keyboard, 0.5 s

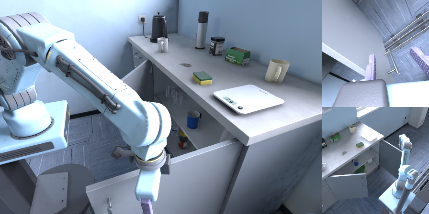R -18 398 258, 8 100 -2, -13 -1 -99, 72. Base. Camera 1223, 0 54 84, 100 1 0

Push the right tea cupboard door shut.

> a12 f16 s1 i1 q3 j1
